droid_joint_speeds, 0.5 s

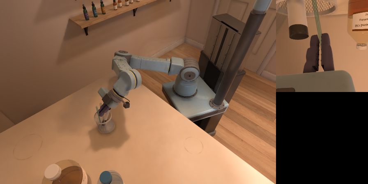R joints 25 81 113 112 92 -111 -85, 615 207 144, 78 19 -59, -33 93 -13, 5. Torso joints 416. Base. Camera 556 674 718, -16 -67 -72, -95 30 -6

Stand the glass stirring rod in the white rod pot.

[0.00, 0.00, 0.00, 0.00, 0.01, 0.00, 0.00, 0.72, 0.000, 0.000, 0.000, 0.000]
